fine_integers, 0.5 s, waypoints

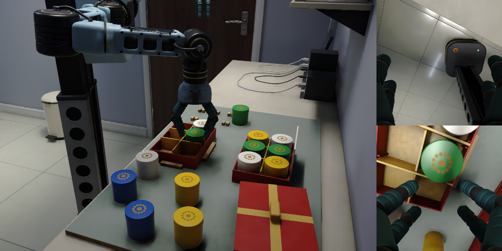R 308 -478 101, 0 0 -100, 100 -8 0, 48, tips 19 -32 131, 19 32 131, -19 32 131, -19 -32 131. L 413 298 306, 0 0 -100, 0 -100 0, 112, tips 19 66 131, 19 -66 131, -19 -66 131, -19 66 131. Base. Camera 235 -1237 475, 7 90 -43, 100 -7 0
30763,-47768,10134,-23098,-21232,28,4846,1897,-3238,13113,1857,3229,13093,-1857,3220,13091,-1857,-3220,13083,41330,29824,30615,31410,8,-31,11170,1856,6611,13104,1857,-6610,13103,-1857,-6608,13104,-1857,6615,13101,0,0,0

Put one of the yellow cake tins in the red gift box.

27405,-65735,11215,-23111,-21228,71,6434,1897,-4038,13113,1857,4029,13093,-1857,4020,13091,-1857,-4020,13083,41326,29708,30663,31416,6,-12,11170,1856,6611,13104,1857,-6610,13103,-1857,-6608,13104,-1857,6615,13101,-11,-14,1
